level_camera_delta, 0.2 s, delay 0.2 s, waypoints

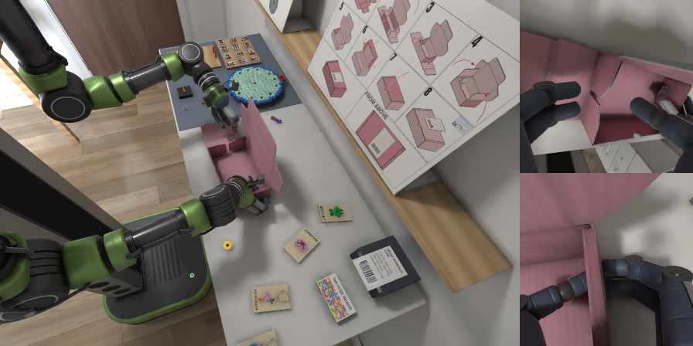R 36 708 340, 61 77 17, 32 -5 -95, 5, tips 0 -19 126, 12 3 127, -12 3 129. L -74 627 557, 34 89 -32, 53 -46 -71, 48, tips 0 32 129, 12 -33 131, -12 -33 131. Base. Camera 723, 3 85 53, 100 -3 0

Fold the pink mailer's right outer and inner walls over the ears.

R500500501502500501496t500515492i500488493m500487493 L461542581514530501499t500500500i500501500m500501500 B500500500
